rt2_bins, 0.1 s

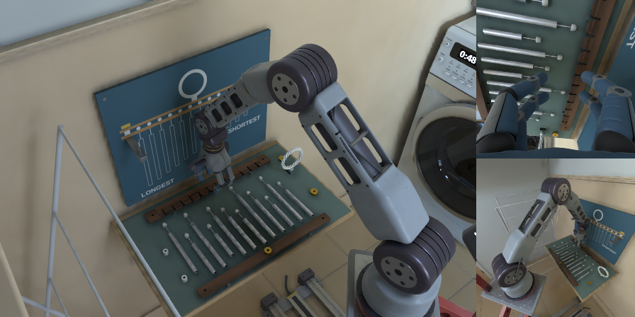R 757 -317 119, 0 0 -100, 83 -56 0, 52, tips 18 -20 147, 18 48 147, -18 48 147, -18 -19 146. Base. Camera 505 582 1165, 14 -69 -71, -98 -19 -1

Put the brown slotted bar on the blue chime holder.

0 134 117 115 128 128 119 151 128 128 128 128 128 128 128 128 128 128 128 128 128 128 128
